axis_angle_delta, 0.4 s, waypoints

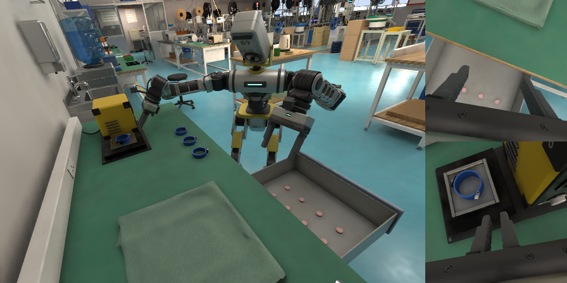R 495 -475 284, 37 -47 -80, -78 -62 1, 15. L 650 134 317, 41 -29 -87, -59 -81 0, 85. Camera 1163 120 663, -80 -30 -52, -30 95 -8

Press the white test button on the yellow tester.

right position: -7.8 -3.3 -1.4; rotation: -0.37 -0.42 0.83 6.3; gripper: 0.0
left position: 0.0 0.0 0.0; rotation: -0.89 0.16 0.43 0.2
